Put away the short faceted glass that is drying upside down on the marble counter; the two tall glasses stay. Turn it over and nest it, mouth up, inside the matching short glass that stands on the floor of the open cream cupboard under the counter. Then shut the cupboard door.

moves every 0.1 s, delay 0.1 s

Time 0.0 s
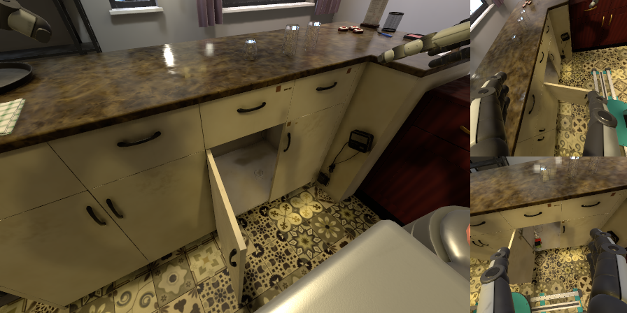C544 R585528349464560572591504541126t500425645i523574647m500574647r477574647e649554272 L449501311551560562551537422126t500576645i523426647m500426647r477426647e367524246 E471543

hold
E509492
E531475
E552458
E559452
E544464
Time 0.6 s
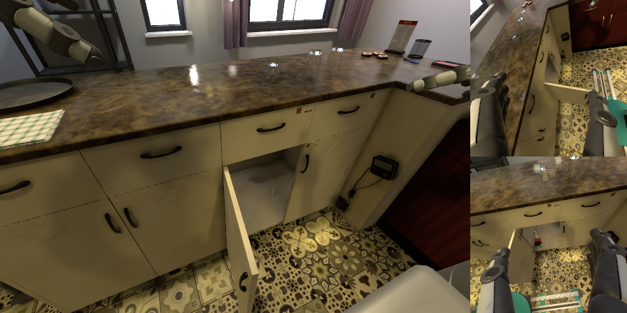C537 R600530335474560576596504529126t500425645i523574647m500574647r477574647e654557250 L461504317559560554540537416126t500576645i523426647m500426647r477426647e370526264 E479537

hold
hold
hold
hold
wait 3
B500496496
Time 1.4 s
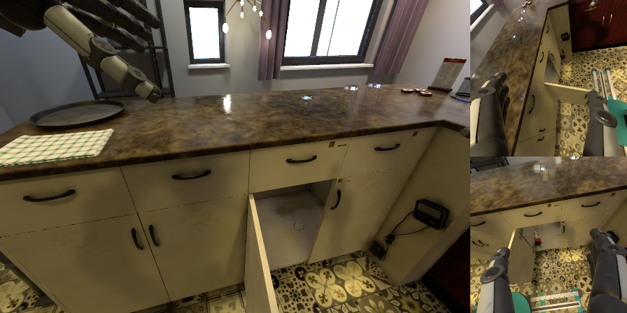C532 R612533322484560578598504517126t500425645i523574647m500574647r477574647e655559232 L471506320565560547530537412126t500576645i523426647m500426647r477426647e375529278 E486532

B500487490
B500476481
B500466473
B501457466
B503450461
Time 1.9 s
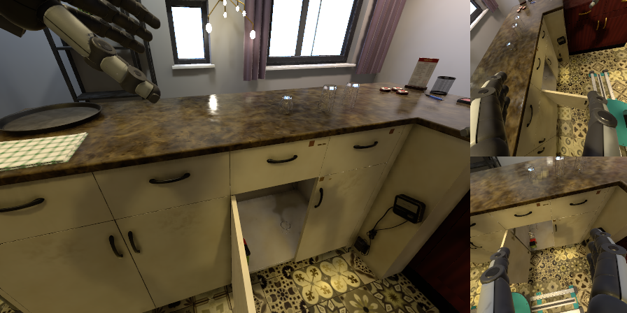C532 R612532322484560578598504517126t500425645i523574647m500574647r477574647e656559232 L471506320565560547530537412126t500576645i523426647m500426647r477426647e376529279 E486532

B504444456
B506439452
B510435449
B512434448
B514435448
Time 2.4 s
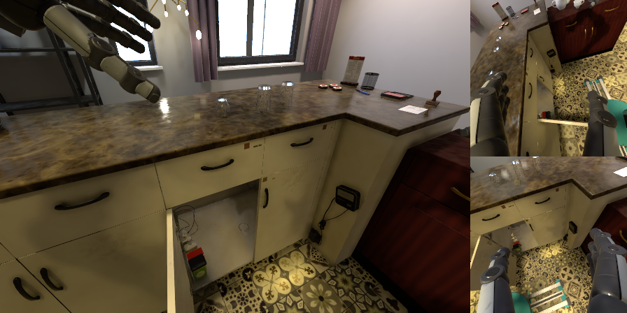C532 R612533322484560578598504517126t500425645i523574647m500574647r477574647e652559233 L471506320565560547530537412126t500576645i523426647m500426647r477426647e371529274 E486532

B517437449
B518441452
B519447456
B518454461
B516461467
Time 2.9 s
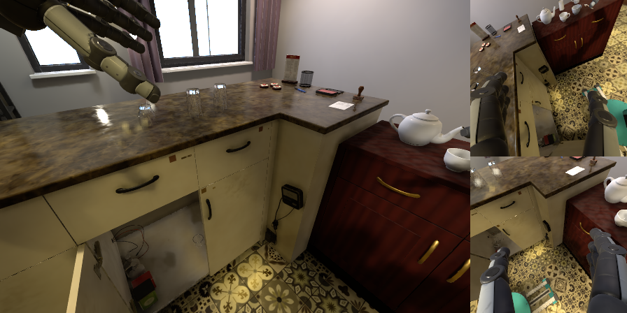C532 R612533322483560578598505517126t500425645i523574647m500574647r477574647e652559232 L471506320565560547530536412126t500576645i523426647m500426647r477426647e372529274 E486532

B514470474
B511479481
B506489489
hold
hold
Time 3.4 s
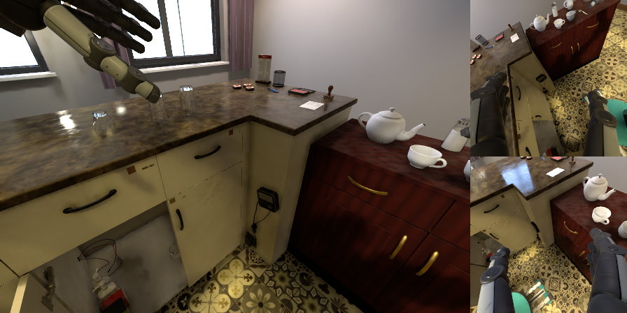C532 R612533322483560578598505517126t500425645i523574647m500574647r477574647e655559231 L471506320565560547530536412126t500576645i523426647m500426647r477426647e375528277 E486532

hold
hold
hold
hold
hold
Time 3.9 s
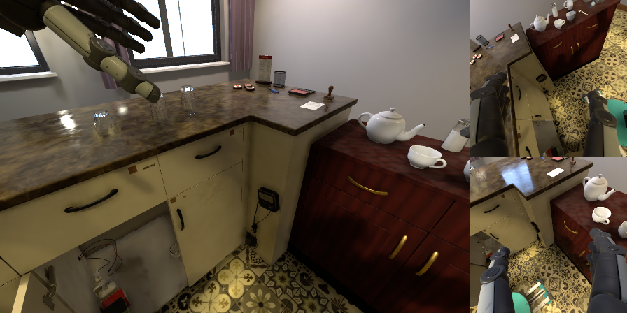C532 R612533322484560578598505517126t500425645i523574647m500574647r477574647e655559231 L471506320565560547530536412126t500576645i523426647m500426647r477426647e375529278 E486532

hold
hold
hold
Ri500501500r500501500
Ri500508497r500508497
Ri500514493r500514493
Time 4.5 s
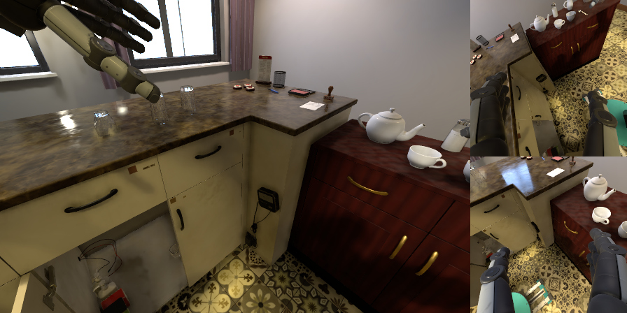C532 R612533322484560578598504517126t500425645i523574647m500574647r477574647e655559232 L471506320565560547530537412126t500576645i523426647m500426647r477426647e375529278 E486532

Ri500524485r500524485
Ri500520487r500520487
Ri500515489r500515489
Ri500508494r500508494
hold
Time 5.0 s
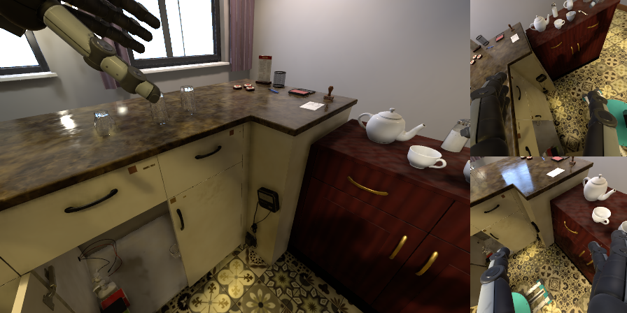C532 R612533322484560578598504517126t500424645i523599632m500574647r477599632e655559232 L471506320565560547530537412126t500576645i523426647m500426647r477426647e375529278 E486532

hold
L495502504500498499500t500495500i500505500m500505500r500505500
L489505510500495499500t500490500i500510500m500510500r500510500
L483508515499492498500t500494502i500502501m500502501r500502501
L478510520499489497500t500488503i500505502m500505502r500505502
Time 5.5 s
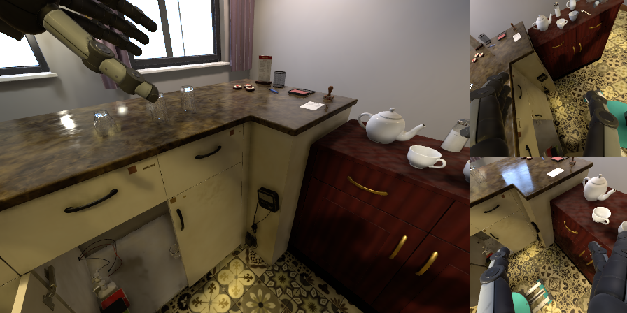C532 R612533322484560578598505517126t500424645i523603629m500574647r477603629e655559232 L469507322564559549533536413122t500571645i523431647m500431647r477431647e374530277 E486532

L472512525499486496500t500499500i500503500m500503500r500503500
L467514530499484495500t500499498i500503499m500503499r500503499
L465516532499483495500t500501497i500501498m500501498r500501498
L465516532499483495500t500499498i500501499m500501499r500501499
L465516531499483496500t500492502i500505501m500505501r500505501
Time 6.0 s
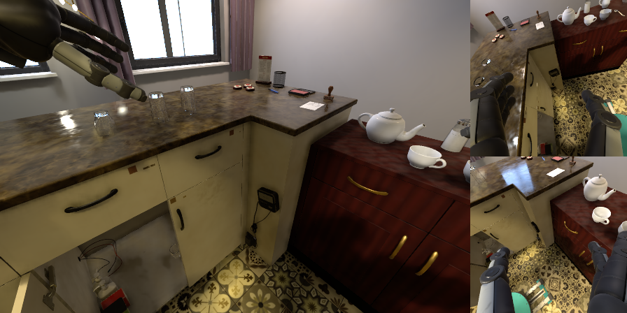C532 R612533322484560578598504517126t500424645i523603629m500574647r477603629e655559232 L453514337554556563558531424112t500566646i523435647m500435647r477435647e366536272 E486532

L465515531499483496500t500499500i500501500m500501500r500501500
L466515532499483495500t500495502i500503501m500503501r500503501
L466516532499483495500t500503499i500499499m500499499r500499499
L466516532499483496500
L466515532499483496500
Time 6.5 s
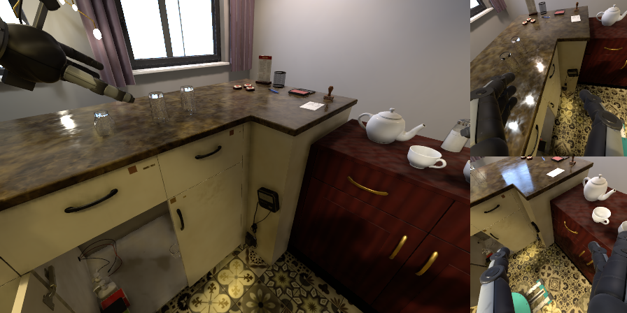C532 R612533322484560578598504517126t500424645i523603629m500574647r477603629e655559232 L434522354537553576581522445106t500562646i523438647m500438647r477438647e362542268 E486532

L466515532499483495500i500499500m500499500r500499500
L465516532499483495500
L465516532499482496500
L466515532499482496500
L467515532499483495500
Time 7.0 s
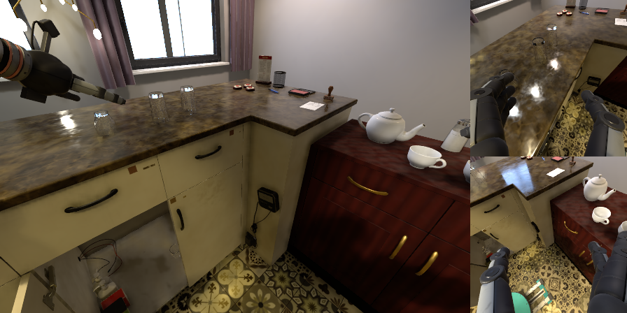C532 R612533322484560578598504517126t500424645i523603629m500574647r477603629e655559232 L414531372516553583595513473110t500565645i523437647m500437647r477437647e362545268 E486532

L467515532499483495500
L466515533500483496500
L467515532500483496500
L472513528499485496500
L477511523499487497500
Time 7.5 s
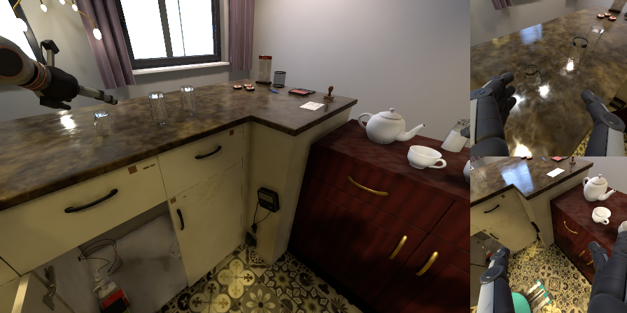C532 R612533322484560578598504517126t500424645i523603629m500574647r477603629e655559232 L395540389495554584600504504110t500565645i523437647m500437647r477437647e366546274 E486532

L482508517500490498500
L488505512500493499500
L493503507
L498501504
L500500501500499500500
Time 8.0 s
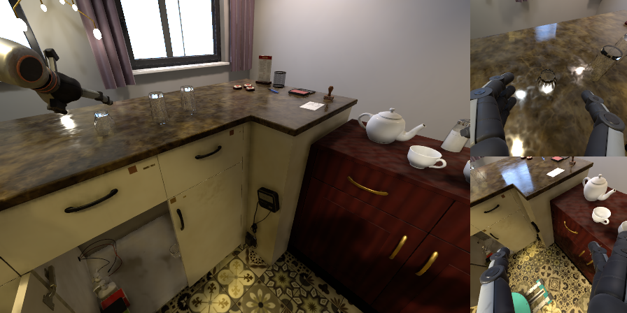C532 R612533322484560578598504517126t500424645i523603629m500574647r477603629e655559232 L386544398484556581598500519110t500565645i523437647m500437647r477437647e370545279 E486532

hold
hold
hold
L499507505t500494500i500505500m500505500r500505500
L498515510t500488500i500511500m500511500r500511500
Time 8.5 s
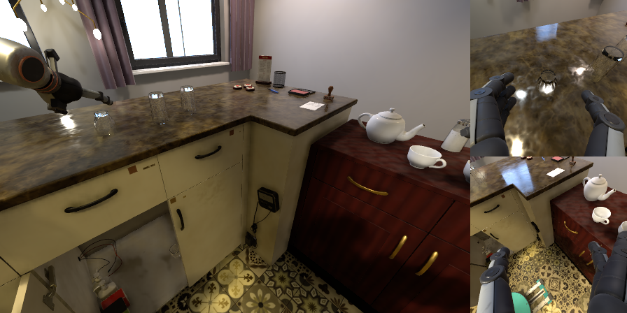C532 R612533322484560578598504517126t500424645i523603629m500574647r477603629e655559232 L385544398483556581598500520110t500565645i523437647m500437647r477437647e370545279 E486532

L497524516t500488500i500512500m500512500r500512500
L496529519t500494500i500499500m500499500r500499500
L496530522t500496501i500502500m500502500r500502500
L495529524501500500500t500506500i500502500m500502500r500502500
L496522522t500500499
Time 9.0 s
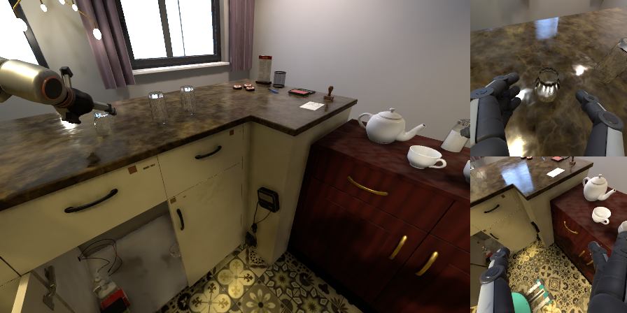C532 R612533322484560578598504517126t500424645i523603629m500574647r477603629e655559232 L384556407483556581598500520092t500555645i523444647m500444647r477444647e374550284 E486532

L497515518t500497499i500504500m500504500r500504500
L498509513t500494500
L498506508t500484500i500508500m500508500r500508500
L499503504t500498500i500501500m500501500r500501500
Lt500494500i500504500m500504500r500504500
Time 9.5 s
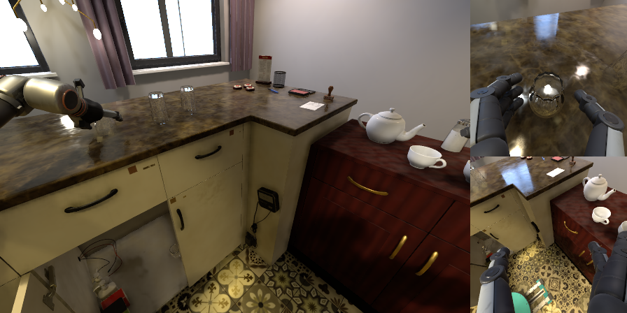C532 R612533322484560578598504517126t500424645i523603629m500574647r477603629e655559232 L382564416483556581598500520082t500551645i523451647m500451647r477451647e380553289 E486532

Lt500505500i500497500m500497500r500497500
hold
Rt500503500m500498500 Lt500501500i500503500m500503500r500503500
Rt500508500m500492500 Lt500495500
Rt500512500m500488500
Rt500511500m500489500 Li500505500m500505500r500505500
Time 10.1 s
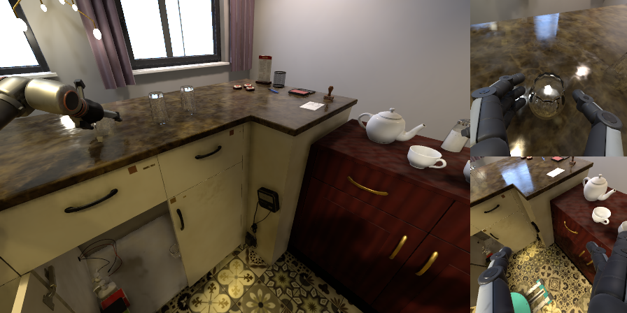C532 R612533322484560578598504517121t500430645i523603629m500568647r477603629e655559232 L382565416483556581598500520076t500548645i523455647m500455647r477454647e380554289 E486532

Rt500509499m500490499 Li500505500m500505500r500505500
Rt500507499m500496499 Li500505500m500505500r500505500
Rm500496500 Lt500498500i500505500m500505500r500505500
Rt500499501i500499501m500494501r500499501 Lt500496500i500505500m500505500r500505500
Rt500497500i500499500m500498500r500499500 Li500505500m500505500r500501500
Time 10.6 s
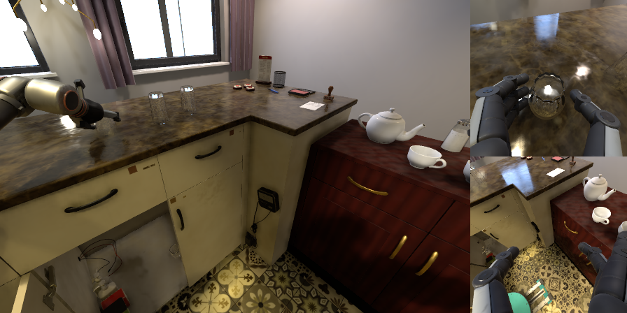C532 R612533322484560578598504517098t500441645i523603629m500557647r477603629e655559232 L382565416483556581598500520066t500545645i523461647m500461647r477460647e380554289 E486532

Rt500502500 Lt500496500i500505500m500505500r500499500
Rt500506500i500499501m500492500r500499501 Lt500495500i500505500m500505500
Rt500503500i500501499m500501500r500501499 Li500505500m500500499
Lt500495500i500505500m500499500
Lt500500499i500505500
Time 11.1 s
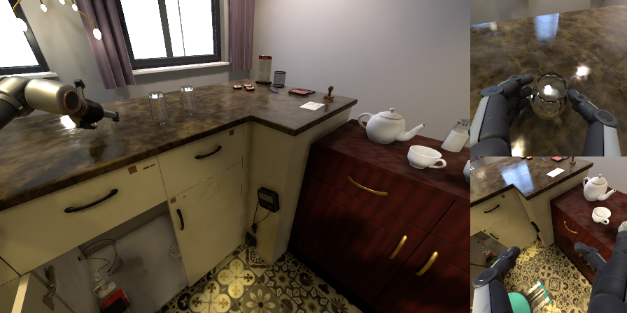C532 R612533322484560578598504517091t500443645i523602630m500552647r477602630e655559232 L382564416483556581598500520058t500540645i523468647m500464647r477460647e380554289 E486532

Li500505500
Li500505500
Lt500501500i500505500
Li500505500
Li500506500
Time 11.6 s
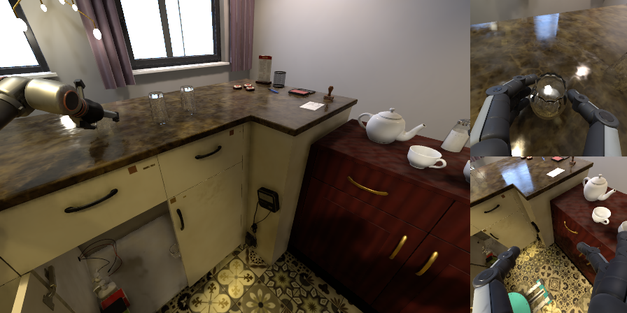C532 R612533322484560578598504517095t500442645i523602629m500555647r477602629e655559232 L382564416483556581598500520059t500540645i523474647m500463647r477460647e380554289 E486532

Lt500496500i500502499m500502500r500502500
Lt500489499i500504498m500505499r500505499
Lt500483497i500506497m500508498r500508499
R499500501 L500499500i500508498r500507499
R494500504500500503500 L500492498t500484497i500511498m500509499r500508500
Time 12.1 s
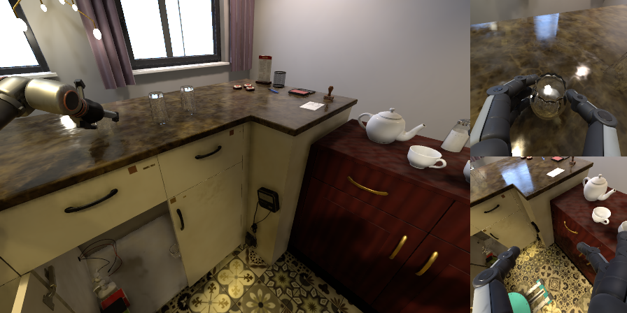C532 R612533322484560578598504517095t500442645i523602629m500555647r477602629e655559232 L382564416483556581598500520054t500537645i523476646m500465646r477463646e380554289 E486532

R487499509500501506500 L501484496m500510499r500508499
R480499514499501508500 L501474494
R473499518499502511500 L502466492m500509499
R466499524499502515500 L505457489500500498500
R460499528499503517500 L510453486500499495500
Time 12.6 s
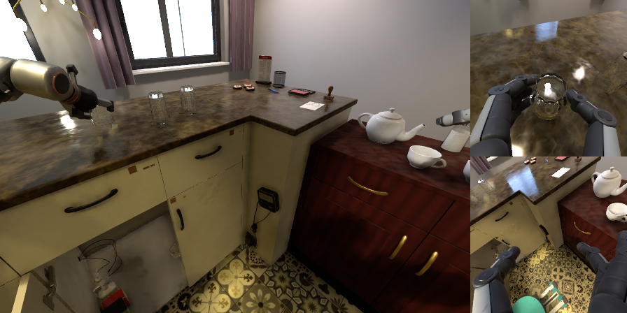C532 R602532329477558578597520514095t500442645i523602629m500555647r477602629e656556239 L383552413483556581598500520054t500537645i523477647m500466646r477464646e380548288 E486532

R457499529499503518500 L519458482499497490500
R456498529499502519500 L528468480499496486500
R456498526499502519500 L533478481499495483500
R455498523498502519500 L534486482499495482500
R454497520498502519500 L534490483499495482500
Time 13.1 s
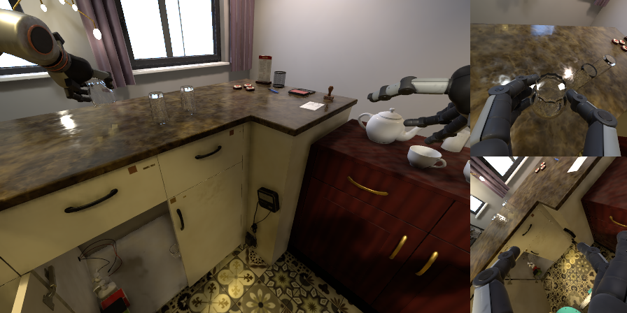C532 R575531346460549577583555508095t500442645i523602629m500555647r477602629e655553267 L398533402493560580593474528054t500537645i523477647m500466647r477464646e380539286 E486532

R453496518499501518500 L533491483499495481500
R453496514499501518500 L534491482499495481500
R453496511498501519500 L534491482499495482500
R452495508498501519500e482500539 L534490482499495482500
R451495505498500519500e480498537 L533491483499495481500
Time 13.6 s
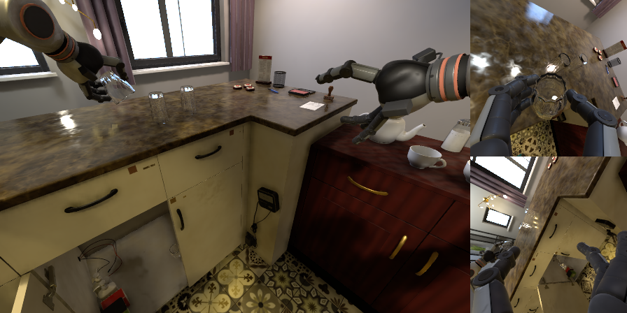C532 R552529353448538577562578504095t500442645i523602629m500555647r477602629e648555288 L415529394504561579577448536054t500537645i523476647m500466647r477464646e380539286 E486532

R450494502498500518500e478500539 L533491483499495481500
R450494502498500518500e473501541 L534491482499495482500
R450494501498500519500 L534491482499495482500
R450494500498499519500 L534491482499495482500
R450494500498499519500 L534490482499496482500
